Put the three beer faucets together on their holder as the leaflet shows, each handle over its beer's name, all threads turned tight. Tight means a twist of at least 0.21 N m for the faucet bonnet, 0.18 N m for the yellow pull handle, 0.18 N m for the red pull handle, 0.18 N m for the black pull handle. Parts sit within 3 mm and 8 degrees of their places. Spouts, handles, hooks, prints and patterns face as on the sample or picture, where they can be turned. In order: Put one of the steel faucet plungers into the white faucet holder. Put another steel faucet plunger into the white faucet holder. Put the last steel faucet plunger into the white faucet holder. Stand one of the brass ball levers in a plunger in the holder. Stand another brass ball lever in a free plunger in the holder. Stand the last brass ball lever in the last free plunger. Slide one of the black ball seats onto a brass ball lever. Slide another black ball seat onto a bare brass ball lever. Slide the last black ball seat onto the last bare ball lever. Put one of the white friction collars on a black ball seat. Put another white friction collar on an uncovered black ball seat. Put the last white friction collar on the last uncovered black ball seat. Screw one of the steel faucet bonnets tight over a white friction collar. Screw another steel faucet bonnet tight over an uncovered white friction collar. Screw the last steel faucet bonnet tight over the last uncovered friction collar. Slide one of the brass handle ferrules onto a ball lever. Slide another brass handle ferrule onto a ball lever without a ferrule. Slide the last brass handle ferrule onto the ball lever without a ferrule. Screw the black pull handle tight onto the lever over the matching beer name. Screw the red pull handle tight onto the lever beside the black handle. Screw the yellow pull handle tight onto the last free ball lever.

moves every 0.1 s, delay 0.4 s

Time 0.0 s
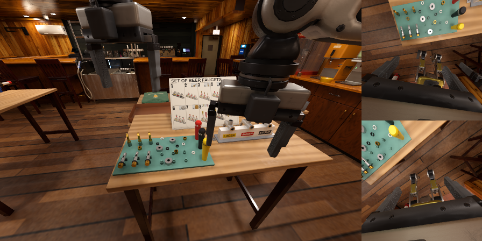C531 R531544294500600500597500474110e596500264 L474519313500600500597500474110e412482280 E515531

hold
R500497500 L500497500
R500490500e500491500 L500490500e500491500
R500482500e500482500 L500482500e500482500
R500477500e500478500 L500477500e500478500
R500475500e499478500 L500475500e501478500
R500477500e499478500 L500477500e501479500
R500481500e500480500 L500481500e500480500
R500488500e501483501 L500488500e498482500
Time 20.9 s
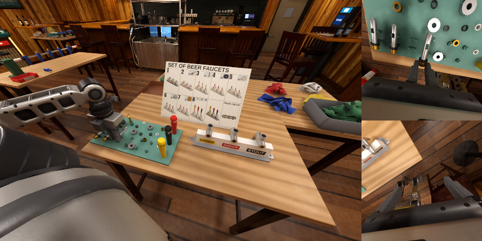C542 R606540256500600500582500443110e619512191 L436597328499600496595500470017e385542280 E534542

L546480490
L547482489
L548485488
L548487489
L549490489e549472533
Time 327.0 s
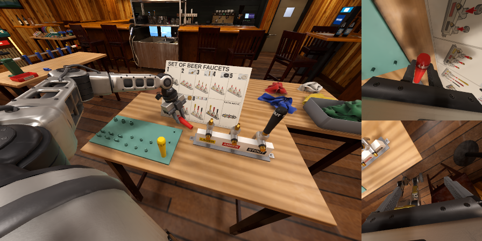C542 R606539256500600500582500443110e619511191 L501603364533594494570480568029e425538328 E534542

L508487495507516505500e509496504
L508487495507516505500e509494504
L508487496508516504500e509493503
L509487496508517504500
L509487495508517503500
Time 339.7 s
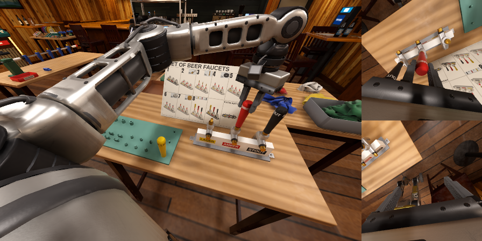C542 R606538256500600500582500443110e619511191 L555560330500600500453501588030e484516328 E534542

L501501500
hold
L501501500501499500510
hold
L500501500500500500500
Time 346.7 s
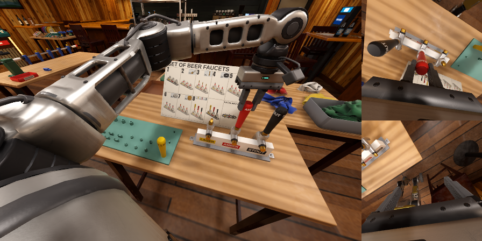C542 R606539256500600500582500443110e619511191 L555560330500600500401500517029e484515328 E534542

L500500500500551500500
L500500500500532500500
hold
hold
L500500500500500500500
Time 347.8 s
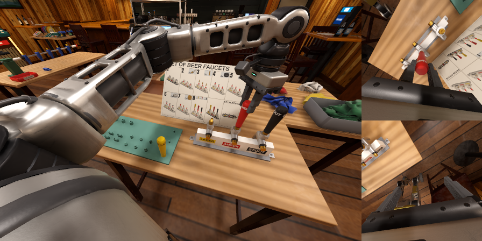C542 R606538256500600500582500443110e619510191 L556560330500600500480500598038e485517328 E534542

L500500500500457500500
L500500500500448500500
L500501500500446500500e499496499
L500500500500446500500
L500499500500446500500
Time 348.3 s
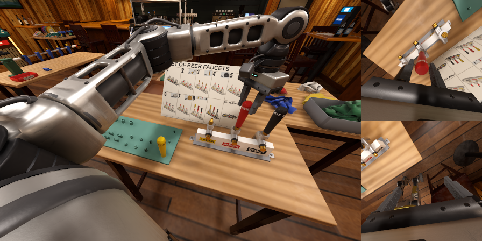C542 R606538256500600500582500443110e619511191 L556560330500600500457500590039e484517328 E534542

L500500500500446500500e499495499
L500500500500446500500
L500500500500446500500
L500500500500446500500e499495499
L500500500500446500500
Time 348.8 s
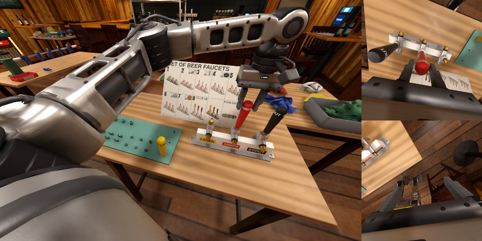C542 R606538256500600500582500443110e619511191 L556560330500600500401500511039e484515328 E534542

L500500499500446500500
L500501500500446500500e499493498
L500500500500446500500
L500499500500446500500
L500500500500446500500
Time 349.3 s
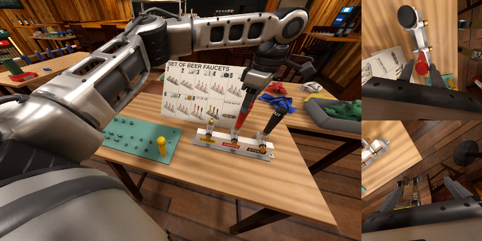C542 R606538256500600500582500443110e619511191 L556560330500600500439500421039e484512327 E534542

L500500500500446500500e499493498
L500500500500446500500
L500499500500446500500
L500500500500446500500e500492497
L500500500500446500500
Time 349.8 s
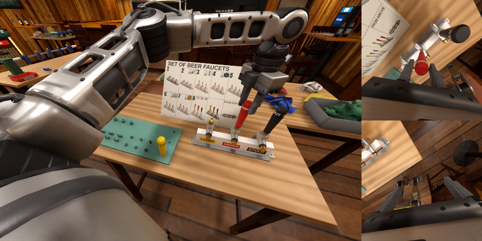C542 R606538256500600500582500443110e619511191 L556560329500600500536500407039e484510327 E534542

L500500500500446500500
L500500500500446500500
L500500500500447500500e500492497
L500500500500447500500
L500500499500446500500
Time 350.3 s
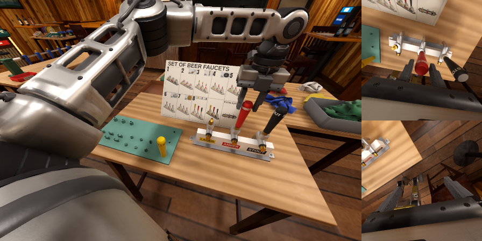C542 R606538256500600500582500443110e619511191 L556560330500600500600500493039e484505325 E534542

L500500500500446500500e500491495
L500500500500450500500
L500499500501468500500
L500500500
hold
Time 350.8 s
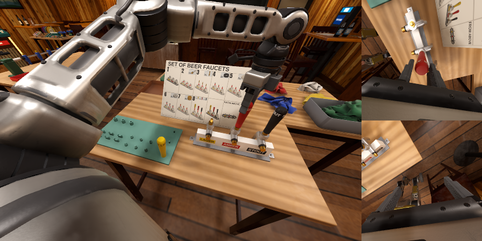C542 R606539256500600500582500443110e619511191 L556561329500600500566500575039e484503324 E534542

L500500500500500500461
hold
hold
hold
L500500500499504500500
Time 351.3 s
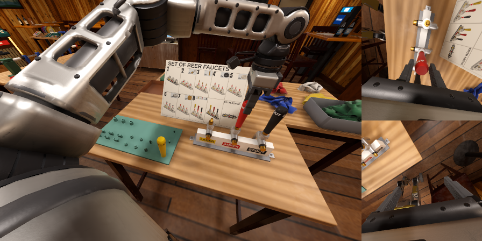C542 R606538256500600500582500443110e619511191 L556560330500600500533500594037e484500322 E534542

L500500500499523500500
L500500500500543500500e499505503
L500500500499552500500
L500500500499554500500
L500500500500554500500e499508504
L500500500500554500500
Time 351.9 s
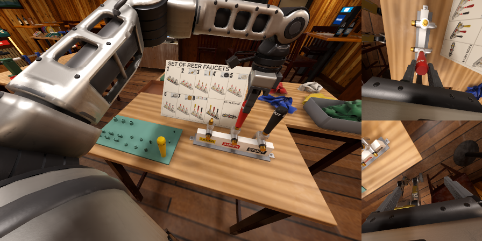C542 R606538256500600500582500443110e619511191 L556560330500600501547500588029e484501323 E534542

L500500500500554500500e500507503
L500500500500554501500
L500500500500554501500e501504501
L500500500500555500500
L500500500500555501500
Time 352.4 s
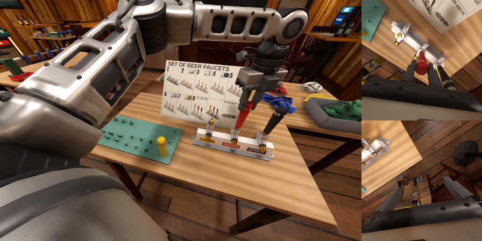C542 R606538256500600500582500443110e619511191 L556560330500600500600500508029e483505325 E534542

L500500500500554501500e502506501
L500500500500554500500
L500500500500554500500
L500500500500554500500e501503501
L500500500501554500500
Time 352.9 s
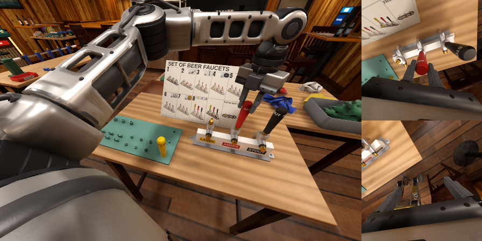C542 R606538256500600500582500443110e619511191 L556561329500600500558500418029e483509326 E534542

L501500500501554500500
L501500500500554500500e501504500
L501500500501555500500
L500500500501555500500
L500500500500554499500e500504502
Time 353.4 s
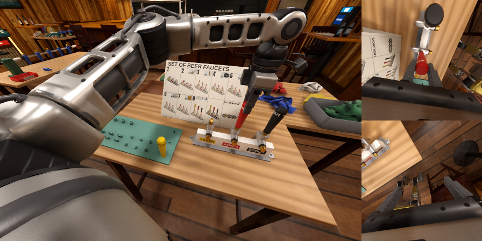C542 R606538256500600500582500443110e619511191 L556561329500600500460500408029e484512327 E534542

L500500500500554499500
L501500500500554500500
L501500500500554500500e499503500
L500500500500554499500
L500500500500554499500e499502501
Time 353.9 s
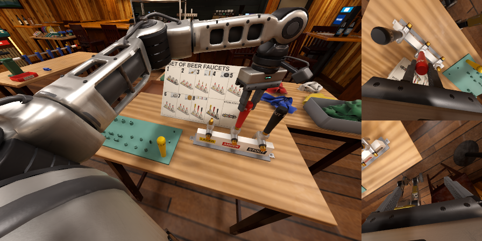C542 R606538256500600500582500443110e619511191 L555561329500600500401500487029e484514328 E534542

L500500500500554500500
L500500500500551500500
L500500500500532499500
hold
hold
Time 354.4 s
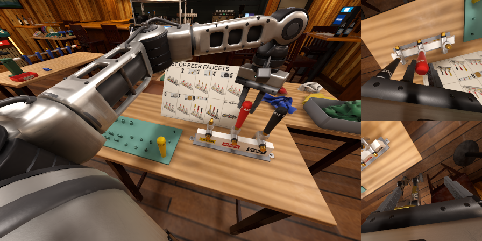C542 R606538256500600500582500443110e619511191 L555561330499600500437500578029e484516328 E534542

L500500500500500500500
hold
hold
L500500500500500500510
hold
hold
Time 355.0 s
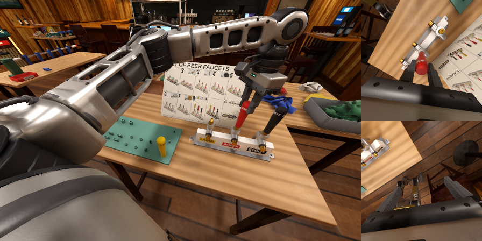C542 R606538256500600500582500443110e619511191 L556561330500600500481500598029e485517328 E534542

hold
L500500500500496500500
L500500500500477500500e499495499
L500500500500457500500
L500500500500448499500
L500500500500446499500e499496500
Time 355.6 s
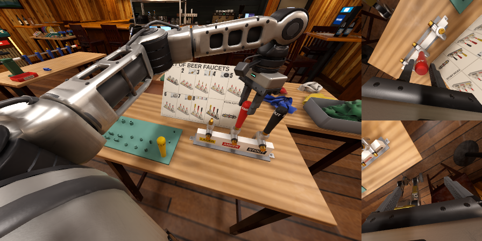C542 R606538256500600500582500443110e619511191 L556561330500600500481500598039e485517328 E534542

L500500500500446500500
L500500500500446500500
L500500500500446500500e501495499
L500500500500446500500
L500500499500446500500
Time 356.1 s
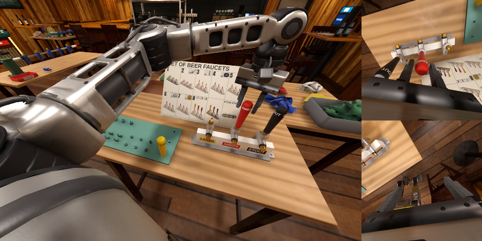C542 R606538256500600500582500443110e619510191 L556561330500600500419500559039e484515328 E534542

L500500500500446500500e499496499
L500500500500446500500
L500500500500446500500e499493498
L500500500500446500500
L500499500500446499500
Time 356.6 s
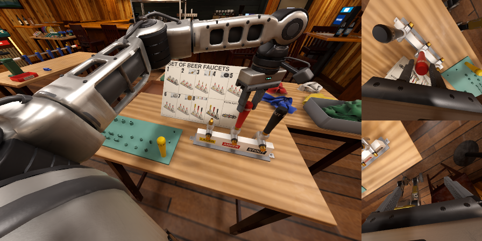C542 R606538256500600500582500443110e619511191 L556561329500600500408500462039e484514328 E534542

L500500500500446500500
L500500501500446500500e500494498
L500500500500446500500
L500500499500446500500
L500500500500446500500e500493498
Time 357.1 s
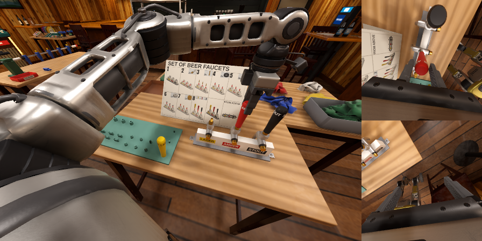C542 R606538256500600500582500443110e619511191 L556560329500600500485500401039e483511327 E534542

L500500500500446499500
L500500500500446499500
L500500500500446500500e500493497
L500500500500446500500
L500500500500446500500e501492496
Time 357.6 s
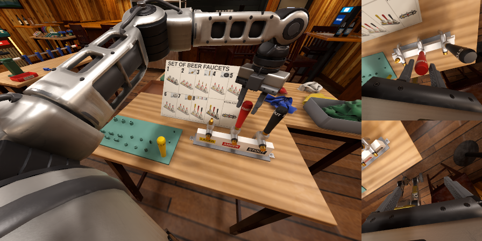C542 R606538256500600500582500443110e619511191 L556561330500600500577501436039e484508326 E534542

L500500500500446500500
L500500500500446500500
L500500500500446499500e500490496
L500500500500449499500
L500499500500468500500
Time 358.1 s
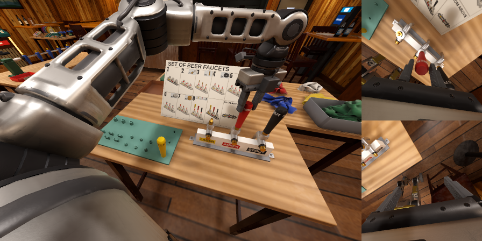C542 R606538256500600500582500443110e619511191 L556561329500600500595500532039e484504325 E534542

hold
hold
L500500500500500500461
hold
hold
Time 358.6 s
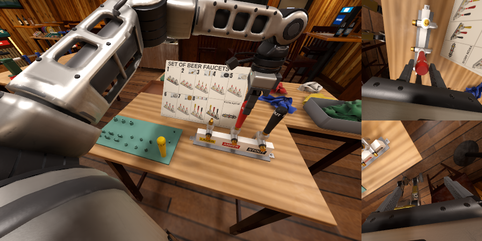C542 R606538256500600500582500443110e619511191 L556561329500600500535500594039e484500323 E534542

hold
L500500500500504500500
L500501500500523500500
L500501500500543500500
L500501500500552500500e499506503
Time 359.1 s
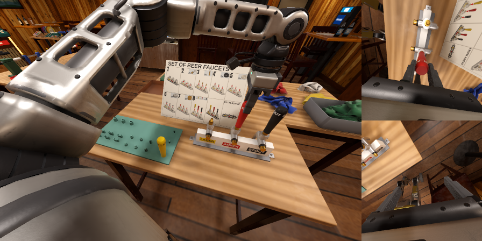C542 R606538256500600500582500443110e619511191 L556561330500600500533500594030e484500323 E534542

L500501500500555500500
L500501500500555500500
L500501500500554500500
L500501500500554500500e501507503
L500501500500554500500
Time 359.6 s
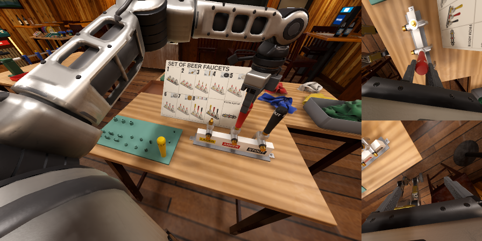C542 R606538256500600500582500443110e619511191 L556561329500600500577500564030e484503324 E534542

L500501500500554500500e501505502
L500501500500554500500
L501501500500554500500
L501501500500554500500e501505501
L500501500500554500500
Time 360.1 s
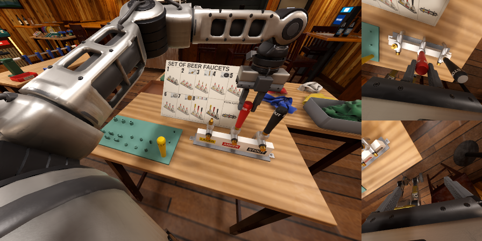C542 R606538256500600500582500443110e619511191 L556561329500600500594500467030e483507326 E534542

L501501500500555500500
L501501500500555500500e501504501
L501501500500554500500
L501501500500554500500
L500501500500554500500
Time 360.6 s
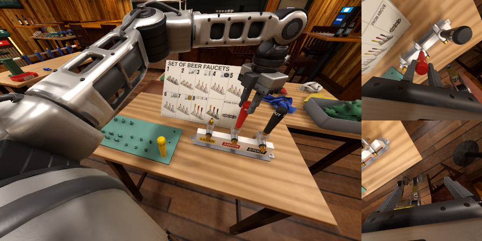C542 R606538256500600500582500443110e619511191 L556561330500600500521500402030e484510327 E534542

L500501500500554500500e500504501
L500501500500554500500
L501501500500554500500e500502500
L501501500500554500500
L500501500500555500500
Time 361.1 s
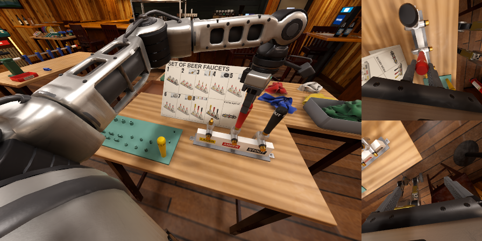C542 R606538256500600500582500443110e619511191 L556561330500600500420500440030e484514328 E534542

L500501500500555499500e499504502
L500501500500554500500
L500501500500554500500
L500501500500554500500e501502500
L500501500500550500500
